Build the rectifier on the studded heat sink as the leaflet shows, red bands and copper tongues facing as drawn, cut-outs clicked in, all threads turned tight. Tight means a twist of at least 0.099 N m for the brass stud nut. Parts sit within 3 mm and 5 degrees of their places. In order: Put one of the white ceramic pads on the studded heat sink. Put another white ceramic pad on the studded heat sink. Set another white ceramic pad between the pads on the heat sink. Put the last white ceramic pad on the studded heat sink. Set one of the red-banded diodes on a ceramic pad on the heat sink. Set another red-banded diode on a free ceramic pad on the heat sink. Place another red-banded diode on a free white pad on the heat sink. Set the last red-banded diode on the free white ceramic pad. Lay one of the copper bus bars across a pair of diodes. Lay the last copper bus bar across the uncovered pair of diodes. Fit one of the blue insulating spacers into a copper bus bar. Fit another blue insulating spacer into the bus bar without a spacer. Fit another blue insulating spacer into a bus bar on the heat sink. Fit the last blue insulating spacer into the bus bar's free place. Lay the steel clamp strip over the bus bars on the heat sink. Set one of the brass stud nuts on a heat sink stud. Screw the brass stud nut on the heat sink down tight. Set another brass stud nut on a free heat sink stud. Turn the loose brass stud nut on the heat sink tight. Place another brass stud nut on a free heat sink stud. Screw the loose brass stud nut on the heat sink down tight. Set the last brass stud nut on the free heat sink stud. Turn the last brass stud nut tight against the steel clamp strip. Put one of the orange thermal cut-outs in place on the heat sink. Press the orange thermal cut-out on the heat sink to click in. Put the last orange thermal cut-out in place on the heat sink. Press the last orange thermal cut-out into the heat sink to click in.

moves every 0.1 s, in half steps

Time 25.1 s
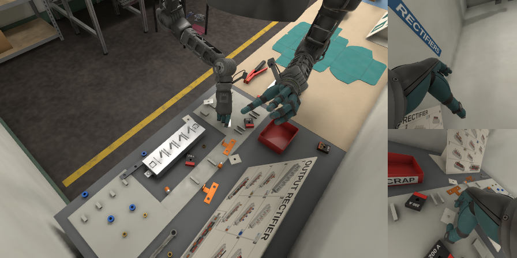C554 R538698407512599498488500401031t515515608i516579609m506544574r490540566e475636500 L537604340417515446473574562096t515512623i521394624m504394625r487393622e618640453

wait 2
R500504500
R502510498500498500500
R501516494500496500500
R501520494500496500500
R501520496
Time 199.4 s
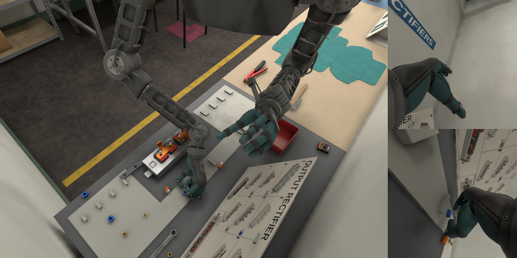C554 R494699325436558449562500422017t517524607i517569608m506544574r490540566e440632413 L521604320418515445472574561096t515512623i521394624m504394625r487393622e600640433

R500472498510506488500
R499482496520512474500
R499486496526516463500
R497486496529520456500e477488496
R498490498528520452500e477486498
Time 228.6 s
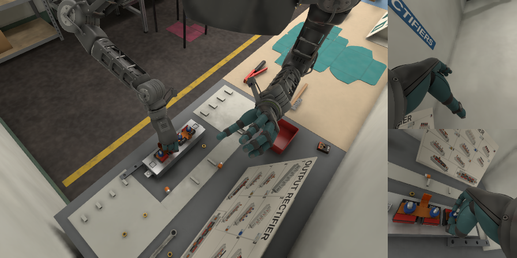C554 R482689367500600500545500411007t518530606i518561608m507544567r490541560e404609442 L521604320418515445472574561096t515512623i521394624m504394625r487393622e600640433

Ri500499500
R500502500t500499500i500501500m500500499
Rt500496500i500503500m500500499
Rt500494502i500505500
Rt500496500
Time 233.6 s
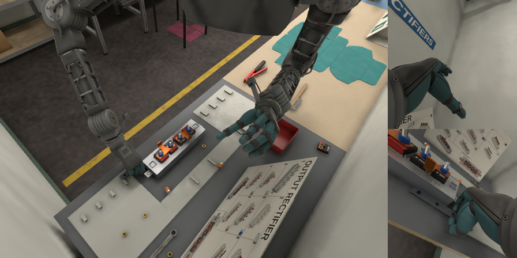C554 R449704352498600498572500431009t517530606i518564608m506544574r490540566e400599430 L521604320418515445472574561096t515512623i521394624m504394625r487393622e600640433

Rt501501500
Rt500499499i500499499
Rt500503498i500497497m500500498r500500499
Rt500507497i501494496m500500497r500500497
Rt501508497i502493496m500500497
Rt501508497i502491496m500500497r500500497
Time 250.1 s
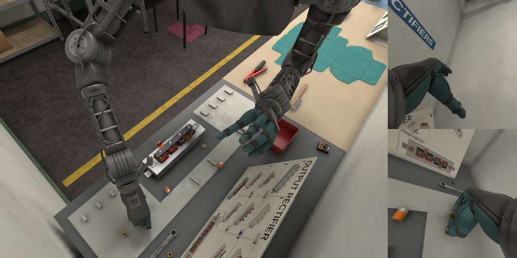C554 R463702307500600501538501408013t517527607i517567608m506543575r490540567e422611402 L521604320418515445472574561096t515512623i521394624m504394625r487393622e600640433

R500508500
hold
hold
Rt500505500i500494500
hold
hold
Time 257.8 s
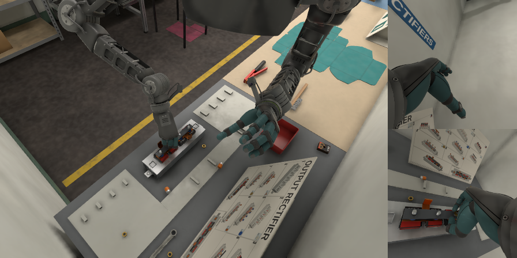C554 R482685370501600500532500405009t517531607i517564609m507544573r490540565e403608444 L521604320418515445473574561096t515512623i521394624m504394625r487393622e600640433

R466500478i500498499
R476500468
R505500471i500497498
R531500482
R537500502i500499500
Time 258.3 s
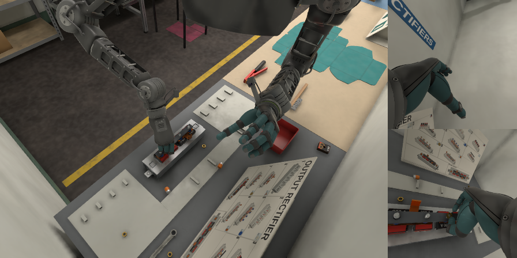C554 R480685364500600500532500405009t515529607i518562607m507544574r490540565e403609441 L521604320418515445472574561096t515512623i521394624m504394625r487393622e600640433

R530500521t503502499i500500501
R524500530t505503499
R499500527
R471500519
R463498498t499500500i500500499
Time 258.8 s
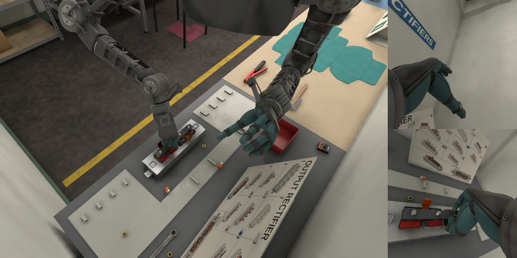C554 R482685370501600500532500405008t518532606i518565609m507544574r490540565e403608444 L521604320418515445472574561096t515512623i521394624m504394625r487393622e600640433

R468500479r500500501
R478500469i500495498
R503500473i500497499e505506473
R531502482i500499500
R536500500
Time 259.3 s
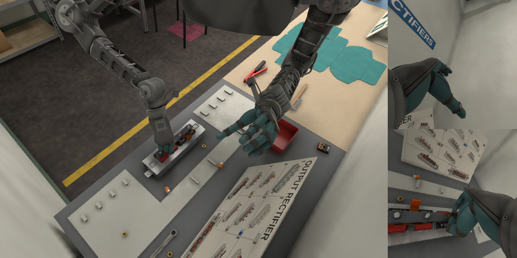C554 R480685364499600500532500405008t515530607i518562608m507544574r490540566e403608440 L521604320418515445472574561096t515512623i521394624m504394625r487393622e600640433

R532500523
R526500532t505502499
R503500528t505502499
R471500517t502501499
R461500499t500499500
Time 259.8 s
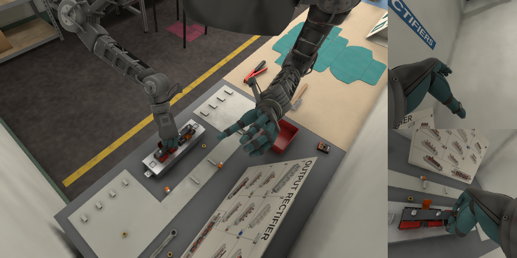C554 R482685370501600500532499405007t518532606i518564608m507544574r490540566e403608444 L521604320418515445473574561096t515512623i521394624m504394625r487393622e600640433

R466502480t499500500
R478502469
R505500473i500497499
R531498482i500499500
R536500500i500501500
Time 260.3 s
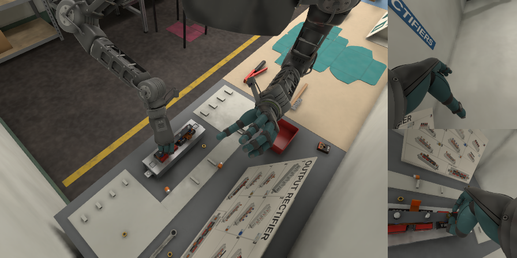C554 R480685364499600500532500405008t515530607i518562608m507544574r490540566e403608441 L521604320418515445472574561096t515512623i521394624m504394625r487393622e600640433

R532500521i500501500
R526500532t505501499
R503500528t505502499
R471500517t502501500
R461498499t499500500
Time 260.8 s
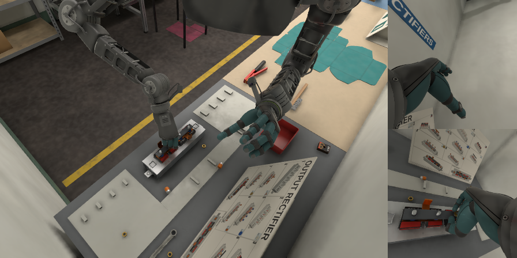C554 R482685370501600500532500405008t519532606i518565608m507544574r490540566e403608444 L521604320418515445472574561096t515512623i521394624m504394625r487393622e600640433

R468500479
R478500469i500495499
R505500473i500496499e507508472
R531500482i500499500
R536500500
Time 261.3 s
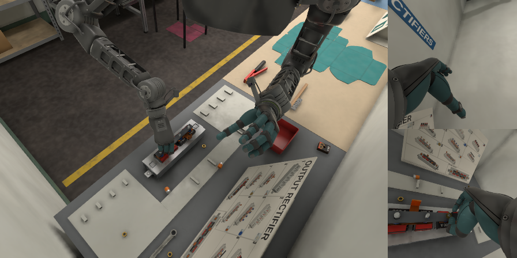C554 R480685364500600500532500405008t515530607i518562608m507544574r490540566e403608440 L521604320418515445472574561096t515512623i521394624m504394625r487393622e600640433

R530500521t503502500
R526500532t505502499
R503500530t505502499
R473500517t501501499
R461500499
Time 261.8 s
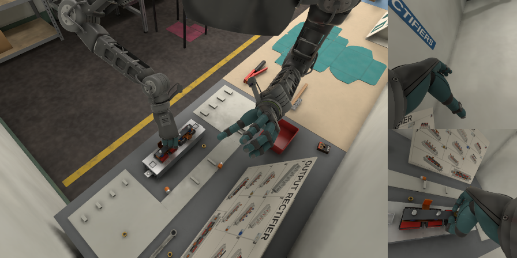C554 R482685370501600500532500405008t518532606i518564609m507544574r490540566e403608444 L521604320418515445473574561096t515512623i521394624m504394625r487393622e600640433

R466502480t499500500
R476502470i500496498
R503500471
R531498482
R538500499
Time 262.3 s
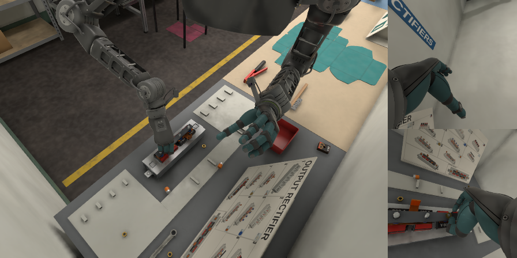C554 R480685364500600500532500405009t515530607i518562607m507544574r490540566e403608441 L521604320418515445472574561096t515512623i521394624m504394625r487393622e600640433

R532500521
R524500532t505502499
R501500530t505503499
R471500519t502501500
R461498499t500501500
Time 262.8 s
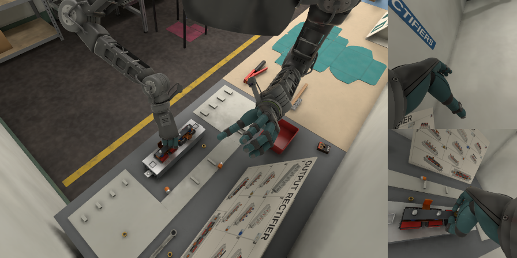C554 R482685370501600500532500405008t519532606i518564608m507544574r490540566e403608444 L521604320418515445473574561096t515512623i521394624m504394625r487393622e600640433

R463500476t499500500i500498500e488482492
R467500461i499498500e496492478
R486500464
R528500485
R541502503
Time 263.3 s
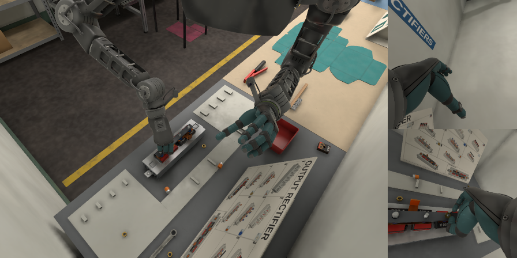C554 R480685364499600500532500405008t515531606i518563608m507544574r490540566e403608440 L520604320418515445472574561096t515512623i521394624m504394625r487393622e600640433

R534500522
R526502534t507501500
R511502537t509501500
R477500520
R461498497t500500499
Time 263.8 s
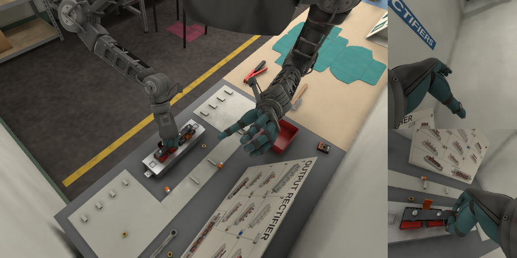C554 R482685370501600500532500405008t519531607i518564609m507544574r490540566e403608444 L521604320418515445473574561096t515512623i521394624m504394625r487393622e600640433

R466500478t498500500
R476500470i501496498
R505500473t499500500i501497498
R531500482i500499500
R536500500
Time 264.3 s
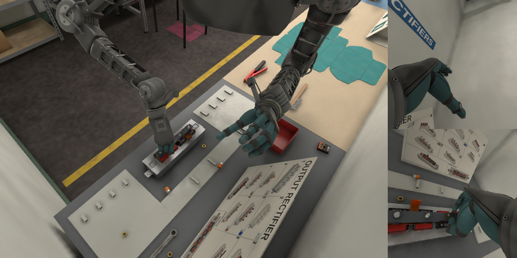C554 R480685364500600500532500405008t515530607i518562607m507544574r490540566e403608441 L521604320418515445472574561096t515512623i521394624m504394625r487393622e600640433

R532500521
R531500527t505502499
R519500515
Rt501501500
hold
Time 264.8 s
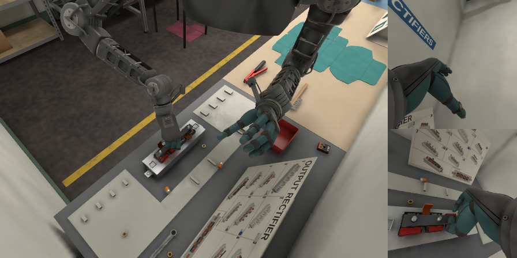C554 R484685368500600500532500405007t518532606i518562608m507544574r490540566e405611442 L521604320418515445472574561096t515512623i521394624m504394625r487393622e600640433

Rt499500500
R497500505
R482500513e487482508
R470500513
R465498496
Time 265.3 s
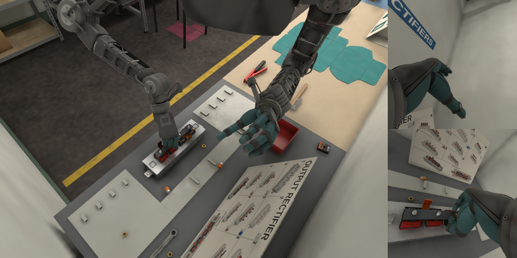C554 R482685370500600500532500405007t518532606i518563609m507544574r490540566e403608443 L521604320418515445473574561096t515512623i521394624m504394625r487393622e600640433

R462500478
R467502465i500497498
R501500471
R534500484
R539500501
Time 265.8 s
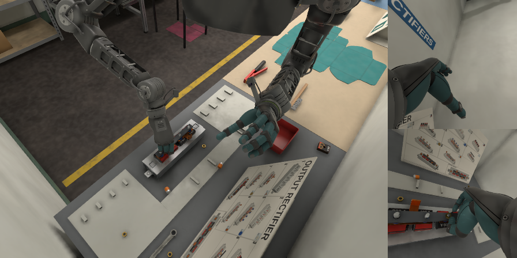C554 R480685364499600500532500405008t514530607i518562607m507544574r490540566e403608440 L521604320418515445472574561096t515512623i521394624m504394625r487393622e600640433

R532500521i500501500
R526500532t506502499
R506500532t507502499
R475502519t503501499
R461500499t499500500
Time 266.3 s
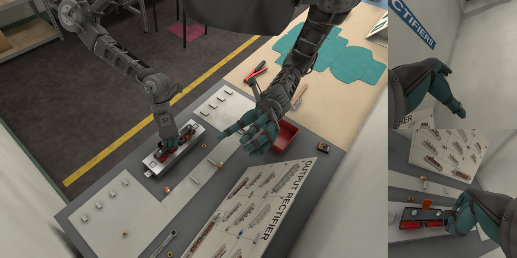C554 R482685370501600500532500405008t519532606i518565608m507544574r490540566e403608444 L521604320418515445473574561096t515512623i521394624m504394625r487393622e600640433

R464500478t499500500
R469500463i499497500
R497500470i499496499
R532500484i500499500e514518475
R539500501e513518483
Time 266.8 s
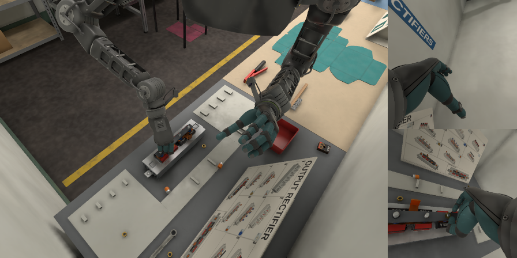C554 R480685364499600500532500405008t515530607i518562608m507544574r490540566e403608440 L521604320418515445472574561096t515512623i521394624m504394625r487393622e600640433

R534500520e508514501
R528502534
R510502535t508502499
R475500519t503501499
R459498497t500501500
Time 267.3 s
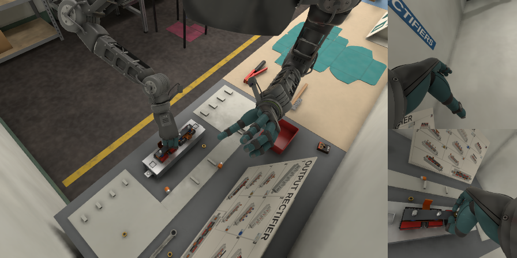C554 R482685370501600500532500405007t519532606i518564608m507544574r490540566e403608444 L521604320418515445473574561096t515512623i521394624m504394625r487393622e600640433

R464500478t499500500
R469500463
R494500468t499499500i499497499
R530500485
R541500501
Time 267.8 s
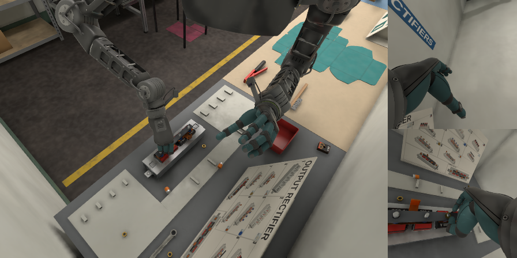C554 R480685364499600500532500405008t515530607i518563608m507544574r490540566e403608440 L521604320418515445472574561096t515512623i521394624m504394625r487393622e600640433

R534500520t503501500
R526500534t506501500
R509500537t509502499
R477502518t503501499
R461500497t500500499
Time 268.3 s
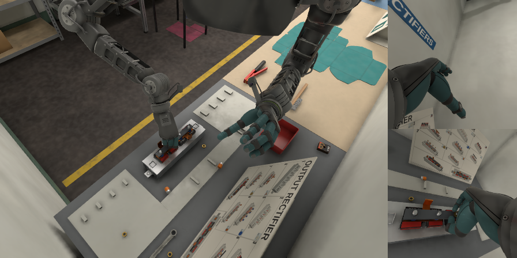C554 R482685370501600500532500405007t519532606i518563608m507544574r490540566e403608444 L521604320418515445473574561096t515512623i521394624m504394625r487393622e600640433

R462502478t498500500i500499500
R465500464e497492480
R486500466e503504473
R527500483
R543502503
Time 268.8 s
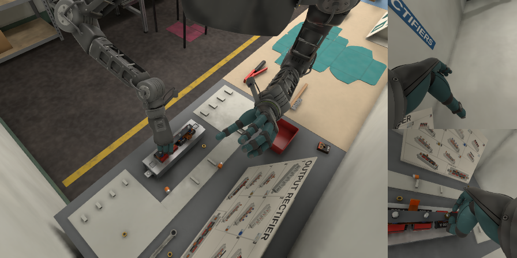C554 R480685364499600500532500405007t515531606i518563608m507544574r490540566e403608440 L521604320418515445472574561096t515512623i521394624m504394625r487393622e600640433

R534500522t503500500
R526502534t507500500
R511502537t509500500
R479500520
R461498497t500501500
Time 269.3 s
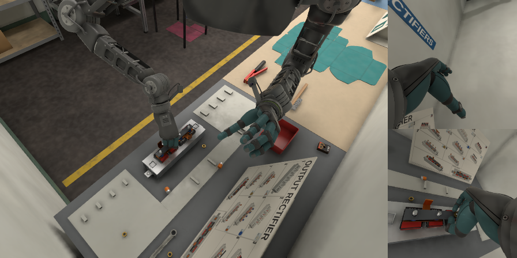C554 R482685370501600500532500405008t519531607i518564609m507544574r490540566e403608443 L521604320418515445473574561096t515512623i521394624m504394625r487393622e600640433

R462500478
R467500463
R494500468t499500500i500497499
R531500482
R541500501
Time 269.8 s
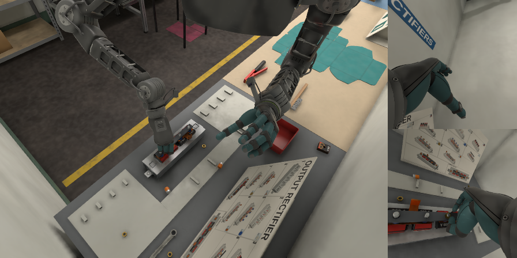C554 R480685364499600500532500405008t514530607i518562608m507544574r490540566e403608440 L521604320418515445472574561096t515512623i521394624m504394625r487393622e600640433

R532500523i500501500
R526500534t507502499i500501500
R506500533t508503498
R475500519t502501499
R461500497
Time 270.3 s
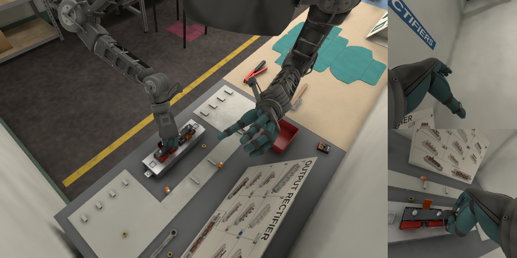C554 R482685370501600500532500405008t519532606i518565609m507544574r490540566e403608444 L521604320418515445473574561096t515512623i521394624m504394625r487393622e600640433

R461502476t499499500i500497499e488480492
R467500463
R479498461
R514498477i499499500
R541502501
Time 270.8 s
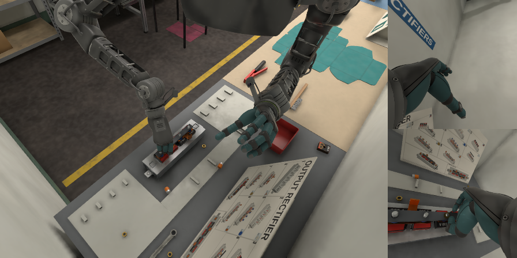C554 R479685364499600500532500405008t516530606i518562608m507544574r490540566e403608440 L520604320418515445472574561096t515512623i521394624m504394625r487393622e600640433

R536500522i500501500
R527500528t506501500
R509500515t508502499
R482502499t502501500
R479498494t499500500
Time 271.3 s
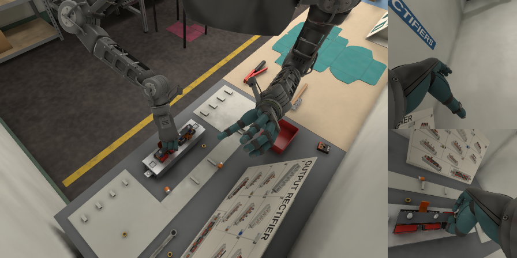C554 R482685367500600500532500405007t519531606i518563608m507544574r490540566e403608442 L521604320418515445472574561096t515512623i521394624m504394625r487393622e600640433

hold
Rt499500500
hold
hold
hold
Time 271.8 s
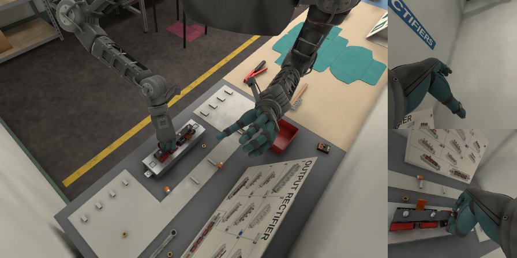C554 R481685367500600500532500405007t518531606i518563608m507544574r490540566e403608442 L521604320418515445472574561096t515512623i521394624m504394625r487393622e600640433

hold
R500502500500506500500t500499500
R500502500500512500500
R500500502500512500500
R500500502500510500500
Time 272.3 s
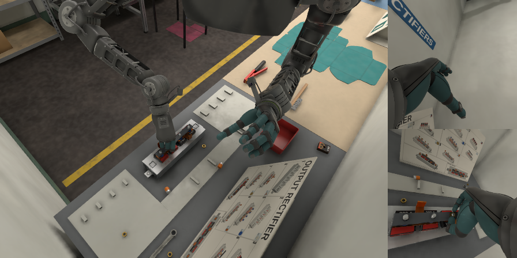C554 R481685367500600500525500403008t518531606i518563608m507544574r490540566e404609443 L521604320418515445472574561096t515512623i521394624m504394625r487393622e600640433

R500500500500506500500
hold
R500500500
Rt500505500i500495500
hold
Ri500495500
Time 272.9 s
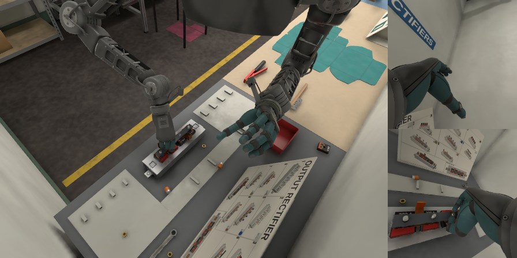C554 R481685367500600500523500403003t518534606i518560608m507544574r490540566e404610443 L521604320418515445472574561096t515512623i521394624m504394625r487393622e600640433

Ri500499500
Rt500501498i501496498r500500499
Rt501510494i502488493m500500497r500500497
Rt502518488i504480486
Rt503521487i505479485m500500497r500500497
R500500500500502500500t503522486i505477484m500500497r500500497
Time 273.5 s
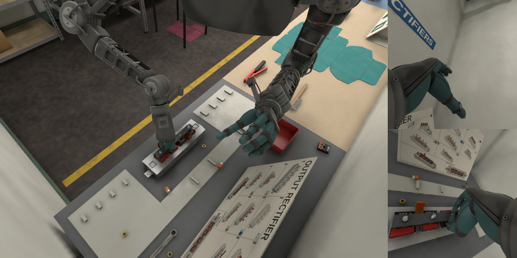C554 R481685367500600500523500403001t518535606i519559608m507544571r490540563e404610443 L521604320418515445472574561096t515512623i521394624m504394625r487393622e600640433

R500500500500508500500m500500497r500500497
R500502502500516500500m500500497r500500497
R500502502500520500500t503522485m500500497r500500497
R498502502500522500500
R498502502500522500500m500500497r500501497
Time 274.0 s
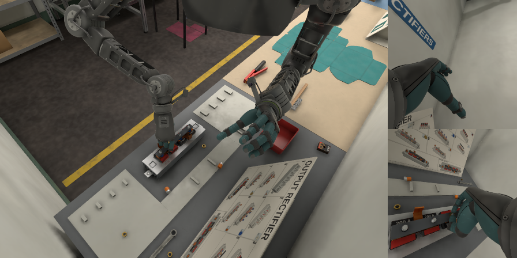C554 R481685367500600500507500400001t516535606i519558609m507544567r490540559e406613444 L521604320418515445473574561096t515512623i521394624m504394625r487393622e600640433

R498502502500520500500
R498502502500520500500m500500497e509512496
R498504502500522500500r500501499
R498504502500522500500
R498504502502520500500
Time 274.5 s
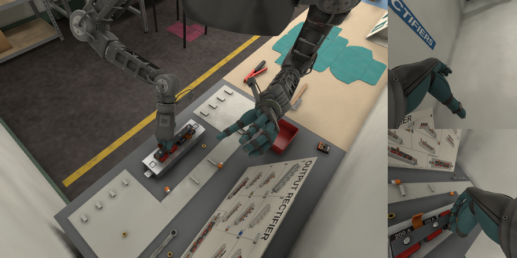C554 R481685367500600499491499400001t516535606i519558609m507544564r490542556e409617444 L521604320418515445472574561096t515512623i521394624m504394625r487393622e600640433

R496504503502516500500t506522485m500501499r500501499
R496504503500510502500
R496504503500508502500
R496504503500508500500
R498504502502508500500
